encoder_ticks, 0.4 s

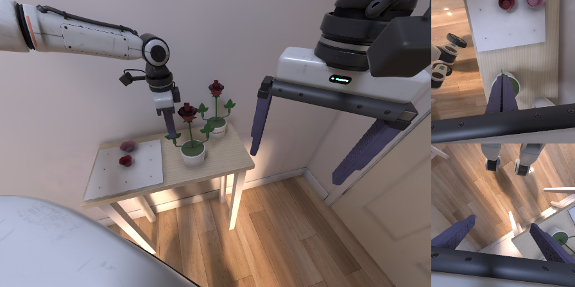R joints 114 13 -82 94 -66 100 -95, 373 0 301, 0 0 -100, 0 100 0, 128. L joints -46 126 36 97 113 -73 -19, 463 368 152, 0 1 -100, 73 68 0, 1. Torso joints 355. Base. Camera 144 38 521, 64 33 -69, 45 -89 0
3340,2195,1113,3122,1300,3191,971,128,1526,3484,2457,3153,3333,1221,1827,1,355,0,0,2048

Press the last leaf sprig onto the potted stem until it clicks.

3339,2196,1112,3123,1299,3190,971,128,1529,3479,2458,3153,3335,1219,1823,16,356,0,0,2048
